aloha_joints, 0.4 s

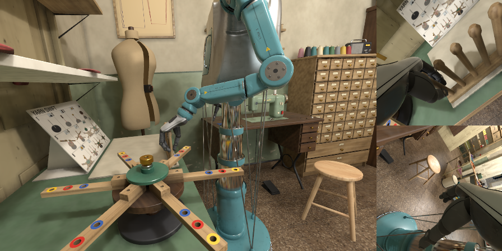R joints -31 49 -33 116 -129 81 28, 2 -254 79, 3 28 -96, -100 -4 -4, 96, tips 15 -12 123, 21 106 124, 4 106 125. L joints -22 19 -19 109 -18 -53 47, 292 229 76, 0 0 -100, -98 -21 0, 6, tips 16 -37 124, 23 -59 125, 7 -57 125. Torso joints 539. Base. Camera 204 900 329, 2 -97 -24, -100 -1 -5
[-0.384, 0.327, -0.339, 1.899, -0.309, -0.918, 0.819, 0.07, 0.016, -0.037, 0.124, 0.023, -0.059, 0.125, 0.007, -0.057, 0.125, -0.533, 0.855, -0.581, 2.025, -2.244, 1.418, 0.495, 1.00, 0.015, -0.012, 0.123, 0.021, 0.106, 0.124, 0.004, 0.106, 0.125, 0.539, 0.000, 0.000, 0.000]

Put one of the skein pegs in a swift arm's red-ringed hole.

[-0.381, 0.383, -0.297, 2.044, -0.212, -1.041, 0.768, 0.00, 0.016, -0.044, 0.122, 0.023, -0.055, 0.124, 0.006, -0.054, 0.123, -0.532, 0.854, -0.582, 2.025, -2.245, 1.419, 0.496, 1.00, 0.015, -0.012, 0.123, 0.021, 0.106, 0.124, 0.004, 0.106, 0.125, 0.539, 0.000, 0.000, 0.000]
